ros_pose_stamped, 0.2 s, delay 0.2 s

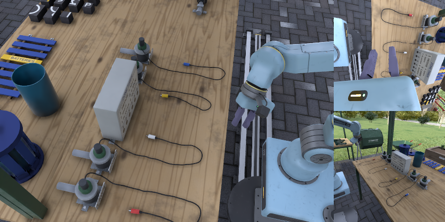R 382 103 367, 21 50 -84, 88 28 39, 28. Camera 502 574 1018, 11 -57 -81, -98 -22 2
pose: {position: {x: 0.3820, y: 0.1029, z: 0.3665}, orientation: {x: -0.530, y: -0.799, z: -0.279, w: 0.052}}
gripper: {position: 0.0284}

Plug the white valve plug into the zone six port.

pose: {position: {x: 0.4517, y: 0.0837, z: 0.2994}, orientation: {x: -0.421, y: -0.876, z: -0.232, w: -0.043}}
